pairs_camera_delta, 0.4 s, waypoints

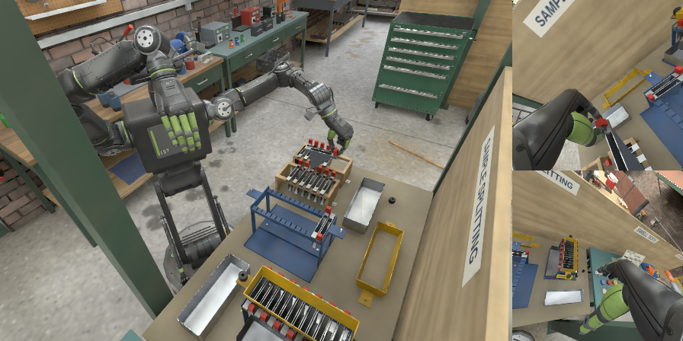R -171 -94 717, 4 75 67, 45 58 -68, 96, tips 15 -12 123, 21 106 124, 4 106 125, -13 107 122, -28 104 102. L 303 -72 1057, 5 75 67, -80 -37 47, 4, tips 15 -32 124, 16 -56 125, 7 -45 63, -10 -42 56, -22 -41 51. Base. Camera 1024, -5 -74 -67

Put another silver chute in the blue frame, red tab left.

R: position x=-1 y=+0 z=+0 | L: position x=-44 y=+51 z=-61 rotation rx=+1.4 ry=+21.1 rz=+19.4 grip=-4 thumb thumb_x=+1 thumb_y=-12 thumb_z=-3 index index_x=+2 index_y=+9 index_z=-3 middle middle_x=+0 middle_y=+0 middle_z=+0 ring ring_x=+0 ring_y=+0 ring_z=+0 little little_x=+1 little_y=+1 little_z=+1 | base forward=+0 left=+0 turn_left=+0.0
